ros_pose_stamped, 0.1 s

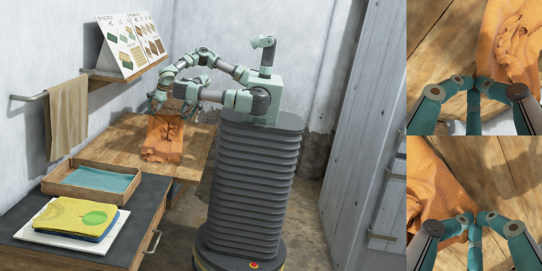R 610 -99 929, 27 -5 -96, 49 -85 18, 1, tips 0 -8 147, 8 6 148, -7 6 147. L 435 -118 927, 36 -3 -93, 24 97 6, 3, tips 0 9 147, 8 -5 147, -8 -6 148. Base. Camera 106 1920 1593, 9 -93 -35, -98 -14 11
right_pose: {position: {x: 0.6097, y: -0.0987, z: 0.9285}, orientation: {x: 0.954, y: 0.266, z: 0.123, w: 0.059}}
right_gripper: {position: 0.0013}
right_thumb: {thumb_x: 0.0000, thumb_y: -0.0076, thumb_z: 0.1470}
right_index: {index_x: 0.0076, index_y: 0.0059, index_z: 0.1477}
right_middle: {middle_x: -0.0066, middle_y: 0.0056, middle_z: 0.1472}
left_pose: {position: {x: 0.4348, y: -0.1180, z: 0.9268}, orientation: {x: 0.125, y: 0.975, z: 0.006, w: 0.186}}
left_gripper: {position: 0.0026}
left_thumb: {thumb_x: 0.0000, thumb_y: 0.0091, thumb_z: 0.1467}
left_index: {index_x: 0.0078, index_y: -0.0046, index_z: 0.1474}
left_middle: {middle_x: -0.0081, middle_y: -0.0056, middle_z: 0.1476}
base: {forward: 0.0000, left: 0.0000, turn_left: 0.000}

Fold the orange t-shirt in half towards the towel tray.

right_pose: {position: {x: 0.6055, y: -0.0870, z: 0.9406}, orientation: {x: 0.953, y: 0.264, z: 0.127, w: 0.078}}
right_gripper: {position: 0.0369}
right_thumb: {thumb_x: 0.0000, thumb_y: 0.0198, thumb_z: 0.1277}
right_index: {index_x: -0.0262, index_y: -0.0154, index_z: 0.1171}
right_middle: {middle_x: 0.0252, middle_y: -0.0144, middle_z: 0.1171}
left_pose: {position: {x: 0.4302, y: -0.1057, z: 0.9395}, orientation: {x: 0.126, y: 0.972, z: -0.006, w: 0.198}}
left_gripper: {position: 0.0350}
left_thumb: {thumb_x: 0.0000, thumb_y: -0.0184, thumb_z: 0.1282}
left_index: {index_x: -0.0248, index_y: 0.0146, index_z: 0.1177}
left_middle: {middle_x: 0.0250, middle_y: 0.0151, middle_z: 0.1177}
base: {forward: 0.0000, left: 0.0002, turn_left: 0.000}
